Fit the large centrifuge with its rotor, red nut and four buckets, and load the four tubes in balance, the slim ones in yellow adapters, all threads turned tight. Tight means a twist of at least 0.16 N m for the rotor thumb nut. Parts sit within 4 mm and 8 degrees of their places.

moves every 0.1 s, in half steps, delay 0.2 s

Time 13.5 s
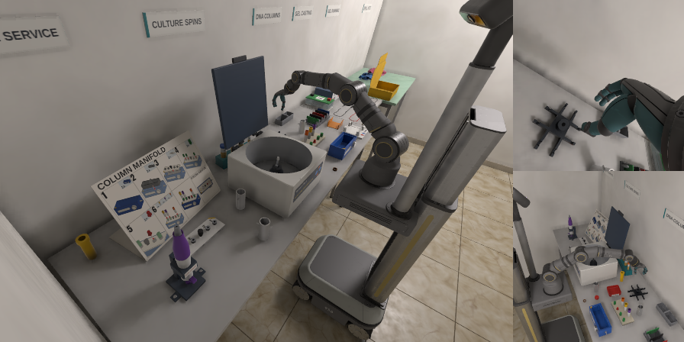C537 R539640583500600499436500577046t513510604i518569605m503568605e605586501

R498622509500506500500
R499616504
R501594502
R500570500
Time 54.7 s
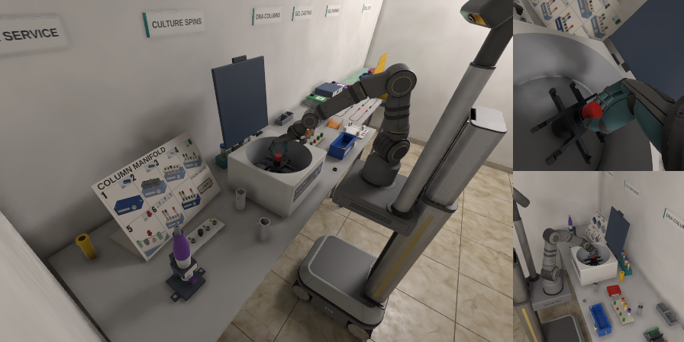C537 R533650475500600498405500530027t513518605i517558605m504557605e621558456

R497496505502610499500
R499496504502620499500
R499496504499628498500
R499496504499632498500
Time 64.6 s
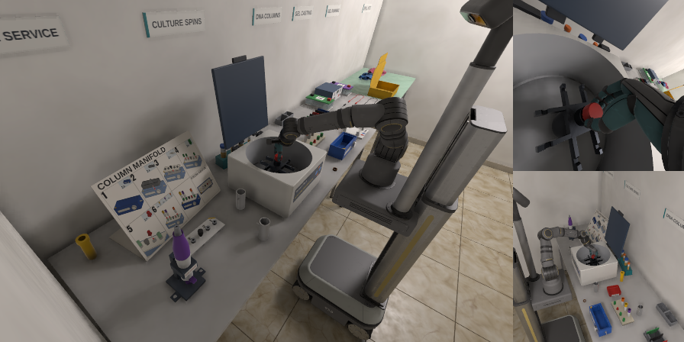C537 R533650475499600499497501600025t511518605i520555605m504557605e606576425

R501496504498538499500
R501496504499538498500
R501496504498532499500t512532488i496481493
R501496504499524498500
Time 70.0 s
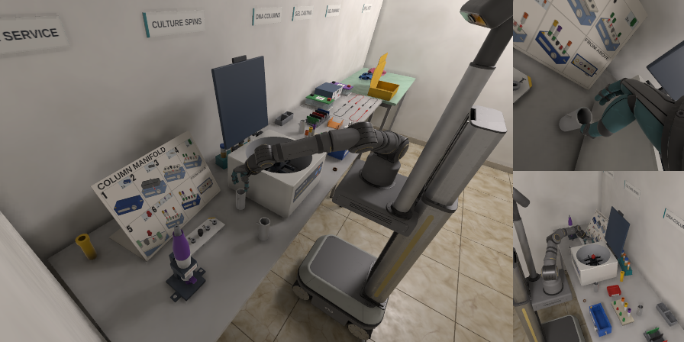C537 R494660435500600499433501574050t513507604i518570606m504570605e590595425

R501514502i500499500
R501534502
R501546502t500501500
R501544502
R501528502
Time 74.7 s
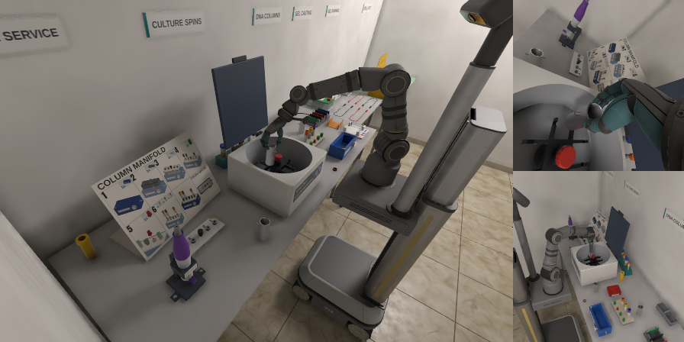C537 R524631462501600499410500456031t513517604i518559605m504560605e618559459

R501504502
hold
hold
R501506498
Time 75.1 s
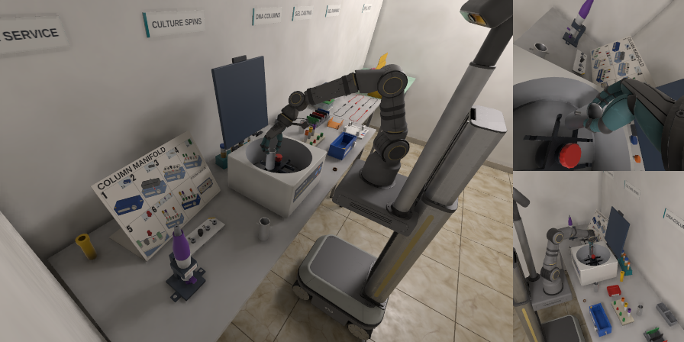C537 R524635462501600499411500455031t513517604i518559605m504560605e616560460

R501514496502502499500
R501520496502504499500
R501522498502506499500
R500522500
R500526500
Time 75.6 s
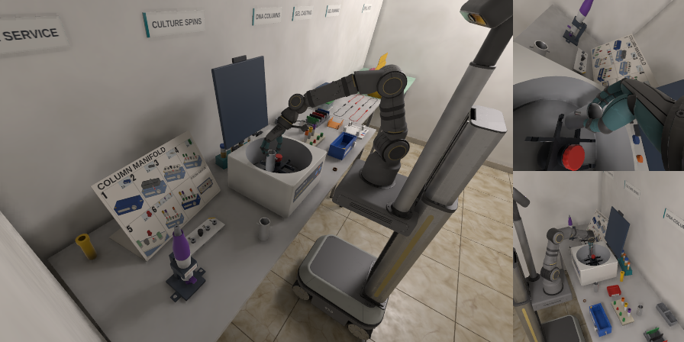C537 R524637461501600500410501456031t513517604i518559605m504560605e616560459

R501536502
R501548502e480510495
R501554502
R500554500
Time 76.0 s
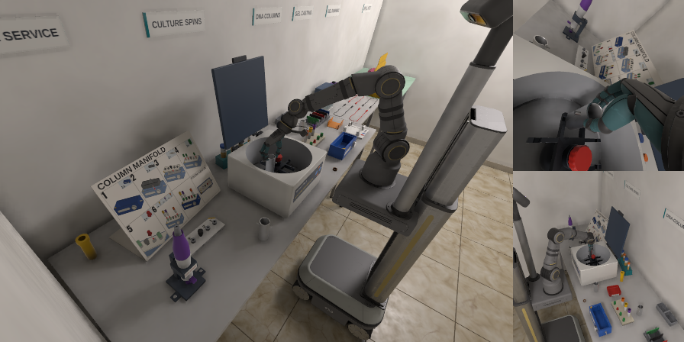C537 R524643461501600501409501458031t513517604i518559605m504560605e614560459

R501548502
R501542502
R501532502
R502524501
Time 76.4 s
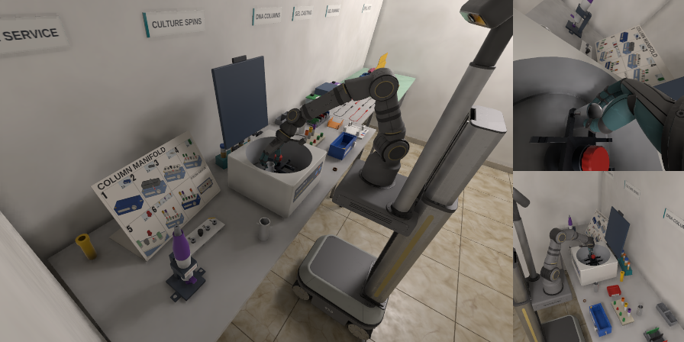C537 R524653461501600501409501457031t513517604i518559605m504560605e610563459

R502514501
hold
hold
hold
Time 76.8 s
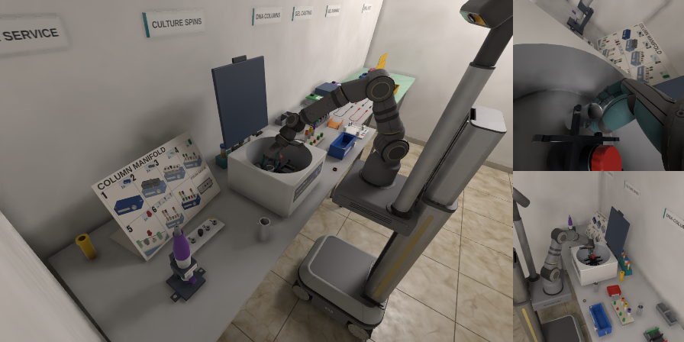C537 R524657461501600500409501458030t513517604i518559605m504560605e608564460

R501500502t500513497i500491498m500495499
Rt500505500i500497500m500498500
Rt500499500i500501500m500501500
Rt500499500i500501500m500501500
Rt500498500i500502500m500502500
Rt500498500i500502500m500503500
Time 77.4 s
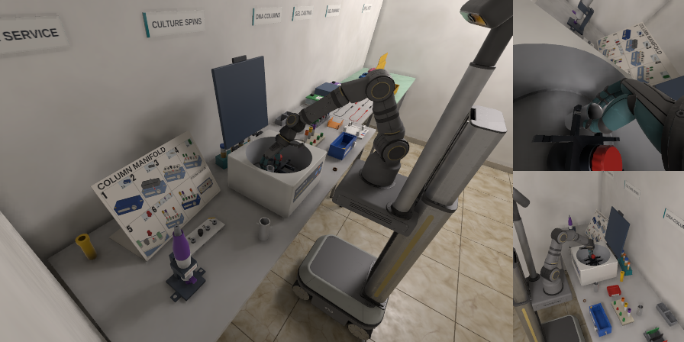C537 R524657461501600501409501457033t513515605i518560606m504561606e608564460

Rt500495500i500507500m500506500
Rt500493500i500509500m500508500
Rt500495500
hold
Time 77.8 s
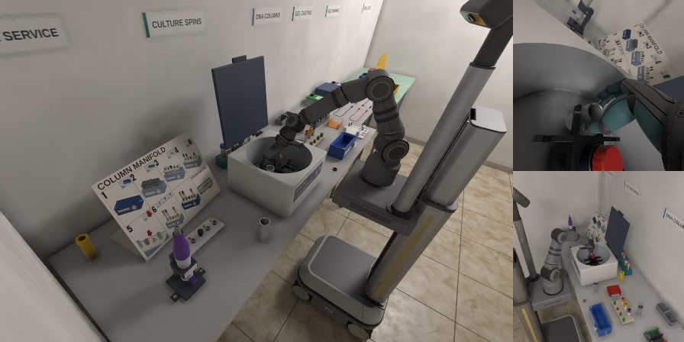C537 R524657461501600501409501457038t513513605i518563606m503564606e608564460

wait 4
R501496502
R501486502
R500470500
R499450498
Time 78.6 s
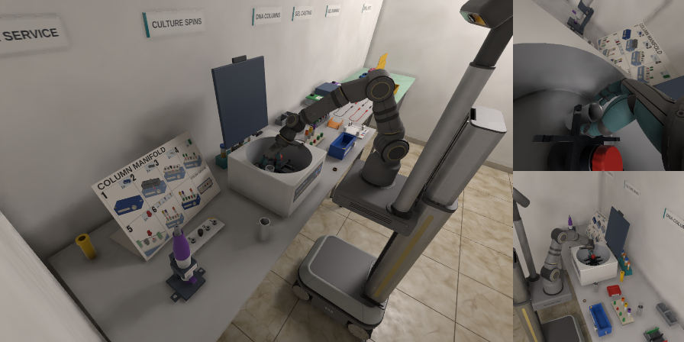C537 R524657461501600501409501457050t512508605i518570606m503570606e608564460

R498432494500502500500
R497422470500508500500
R495422441500516500500
R491442407498522501500
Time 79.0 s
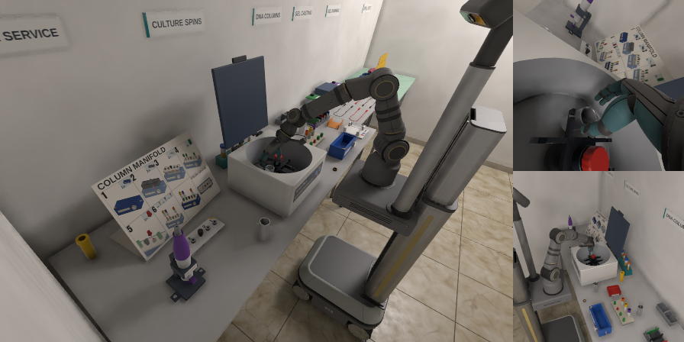C537 R524651461501600501409501458050t512508605i518570606m503570606e611562459

R488468389498526501500
R487488377498528501500
R486496375500530500500
R487498372498530501500
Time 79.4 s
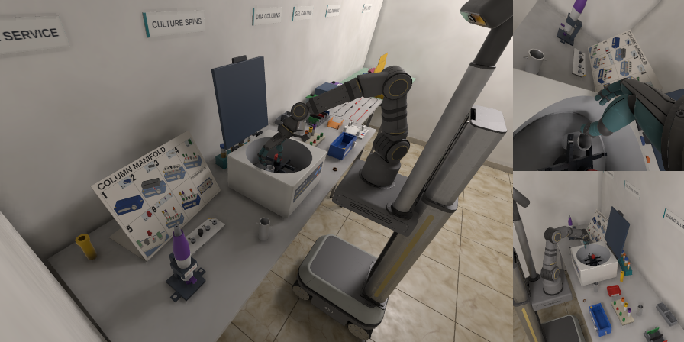C537 R523639450501600500406501466050t512508605i518570606m503570606e617560455

R488498374499530502500e497520418
R488502374499530502500
R489510376501530502500
R488532383500530500500
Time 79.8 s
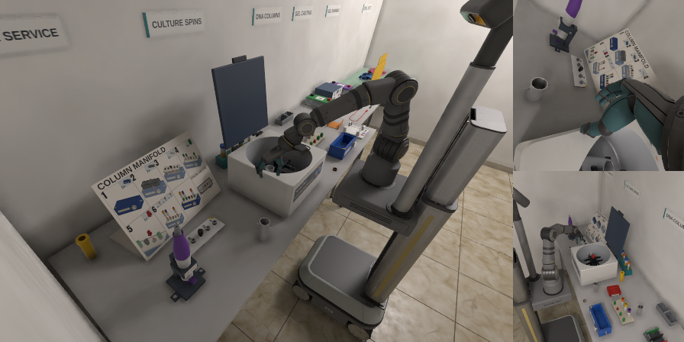C537 R520639425501600500401501485050t512508605i518570606m503570606e617561444

R490556397498530501500
R491580421498526501500
R495592447499520502500
R498586473498512501500
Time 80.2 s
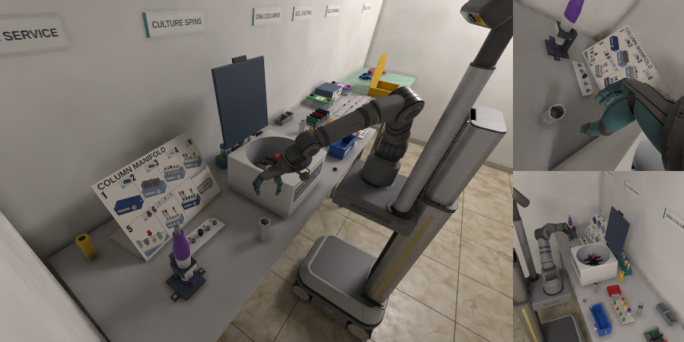C537 R518642406501600500400501501050t512508605i518570606m503570606e615569426

R499566490498506501500
R500538500
hold
hold
